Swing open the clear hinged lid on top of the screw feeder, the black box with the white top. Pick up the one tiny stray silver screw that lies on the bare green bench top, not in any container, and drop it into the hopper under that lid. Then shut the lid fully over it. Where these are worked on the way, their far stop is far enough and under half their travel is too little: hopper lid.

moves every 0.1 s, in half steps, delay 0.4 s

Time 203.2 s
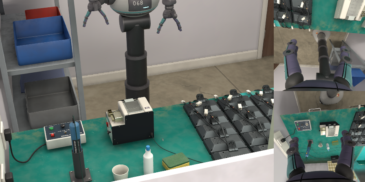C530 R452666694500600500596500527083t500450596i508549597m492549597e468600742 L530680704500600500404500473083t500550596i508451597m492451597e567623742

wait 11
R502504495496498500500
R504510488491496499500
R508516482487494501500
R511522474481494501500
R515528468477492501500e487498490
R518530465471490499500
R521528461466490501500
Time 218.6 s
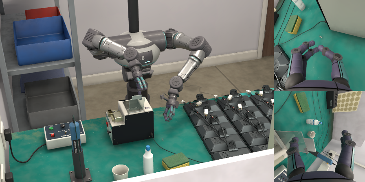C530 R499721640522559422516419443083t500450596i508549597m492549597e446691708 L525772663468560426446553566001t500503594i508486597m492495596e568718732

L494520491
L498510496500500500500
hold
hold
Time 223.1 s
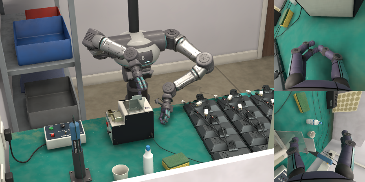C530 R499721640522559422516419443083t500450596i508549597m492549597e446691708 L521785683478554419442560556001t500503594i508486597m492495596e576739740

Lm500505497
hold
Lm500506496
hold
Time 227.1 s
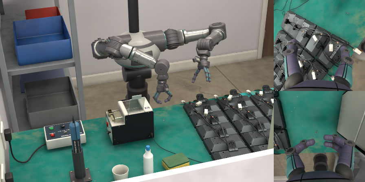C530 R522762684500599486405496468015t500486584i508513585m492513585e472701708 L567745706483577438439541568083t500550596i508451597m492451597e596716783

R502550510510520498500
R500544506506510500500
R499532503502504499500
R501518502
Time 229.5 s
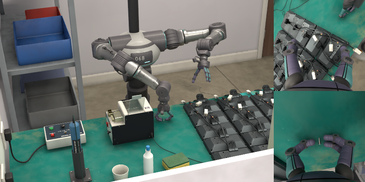C530 R523788689500600500400500508015t500487584i508513584m492513584e477718706 L567745706483577438439541567083t500550596i508451597m492451597e596716783

Rt500503500i500495500m500495500
Rt500503500i500495500m500495500
Rt500504500i500495500m500495500
Rt500501498i500499499m500499499
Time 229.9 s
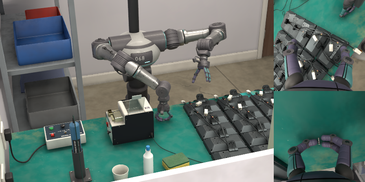C530 R523788689500600500400500507005t500492584i508508585m492508585e477718706 L567745706483577438439541567083t500550596i508451597m492451597e596716783

R500500500t500503497i500498498m500499498
hold
Ri500497498m500498499
Rt500503499i500497499
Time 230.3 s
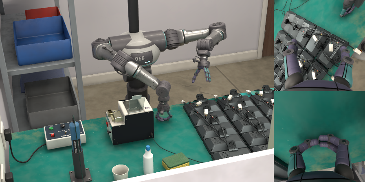C530 R523788689500600500400500507000t500494585i508505585m492504585e477718706 L567745706483577438439541567083t500550596i508451597m492451597e596716783

hold
hold
R501492502
R501484502
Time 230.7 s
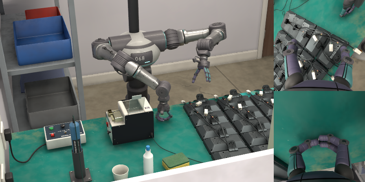C530 R523788688500600500400500507000t500494583i508504584m492505584e477718706 L567745706483577438439541567083t500550596i508451597m492451597e596716783

R500476500
R499466498
R499452498500496500500
R497438499500492500500
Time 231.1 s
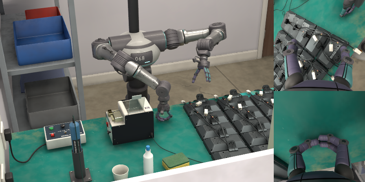C530 R523787689500600500400500507000t500494584i508504585m492505585e477717706 L567745706483577438439541567083t500550596i508451597m492451597e596716783

R494434496500482500500t500503498m500497498
R490436491500470500500i500497497
R488444487500464500500
R488450487500462500500
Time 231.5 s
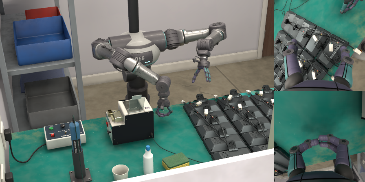C530 R523780688500600500400500506000t500494584i508504585m492505585e476713706 L567745706483577438439541568083t500550596i508451597m492451597e596716783

R488454487500462500500
R488458487500462500500
R487458488500462500500
R487458490500462500500
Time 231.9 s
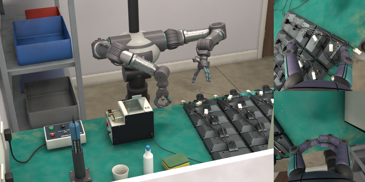C530 R521766686500600500401500484000t500494584i508504585m492505585e471706706 L567745706483577438439541568083t500550596i508451597m492451597e596716783

R487460488500462500500
R486462486500462500500
R483466485500462500500
R481470486500462500500
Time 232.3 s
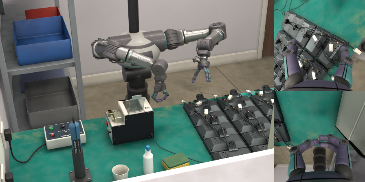C530 R518757684500600500408500460000t500494584i508504584m492505585e468704705 L567745706483577438439541567083t500550596i508451597m492451597e596716783

R481472484500462500500
R478474483500462500500
R475478482500462500500
R475480480500462500500
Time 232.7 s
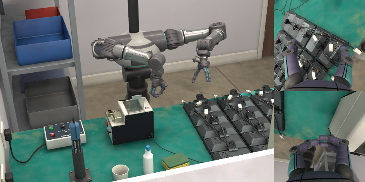C530 R515749681500600500426500433000t500494584i508504584m492505585e464701705 L567745706483577438439541567083t500550596i508451597m492451597e596716783

R474484478500462500500
R472488479500462500500
R468492479500462500500
R467494477500462500500
